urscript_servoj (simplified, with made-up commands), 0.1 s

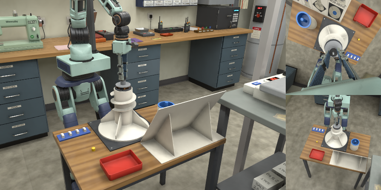R joints 24 15 33 121 -11 47 -15, 418 39 316, 1 0 -100, 50 -86 0, 29. Torso joints 403. Base. Camera 1421 -655 737, -71 58 -40, 63 77 1
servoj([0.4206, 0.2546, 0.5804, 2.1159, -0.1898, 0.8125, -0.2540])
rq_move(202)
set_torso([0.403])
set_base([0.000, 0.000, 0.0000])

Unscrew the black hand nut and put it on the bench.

servoj([0.4908, 0.2597, 0.6632, 2.1170, -0.2246, 0.8230, -0.7080])
rq_move(255)
set_base([0.000, 0.000, -0.0002])
